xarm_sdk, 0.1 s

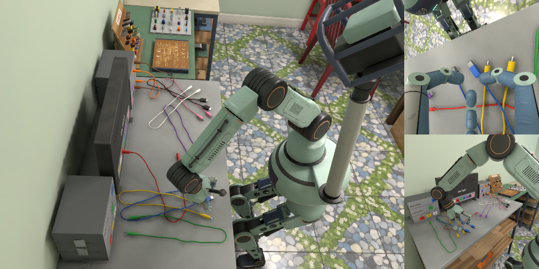R 341 223 50, -37 -33 -87, 65 57 -50, 28, tips 0 -22 133, 19 11 133, -19 11 133. Base. Camera 481 932 1123, -9 -68 -73, -100 4 9
arm.set_servo_cartesian([341.4, 222.9, 49.9, -150.3, 0.4, 131.5])
arm.set_gripper_position(167)
arm.move_thumb(0.0, -22.0, 132.8)
arm.move_index(19.0, 11.0, 132.7)
arm.move_middle(-19.4, 10.6, 133.0)
base.move(0.0, 0.0, 0.0)

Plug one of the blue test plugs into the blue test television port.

arm.set_servo_cartesian([330.0, 215.6, 37.0, -149.9, 0.1, 133.0])
arm.set_gripper_position(168)
arm.move_thumb(0.0, -22.1, 132.8)
arm.move_index(19.0, 11.1, 132.6)
arm.move_middle(-18.4, 10.6, 133.0)
base.move(0.1, 0.1, 0.0)
